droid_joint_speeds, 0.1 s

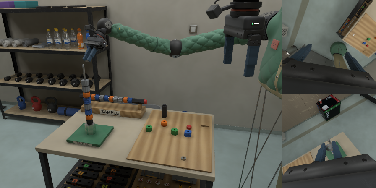R joints 68 32 -46 73 -103 70 -23, 1057 -202 1228, 45 54 -71, 77 -64 1, 22. L joints 142 76 -123 123 108 -98 44, 574 445 1343, 0 0 -100, 0 -100 0, 110. Torso joints 811. Base. Camera 861 1014 1503, -6 -93 -37, -100 7 -2

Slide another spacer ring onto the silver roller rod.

[0.06, -0.11, -0.03, -0.14, -0.03, -0.02, -0.02, 0.89, 0.00, 0.00, 0.00, 0.00, 0.00, 0.00, 0.00, 0.00, 0.000, 0.000, 0.000, 0.00]
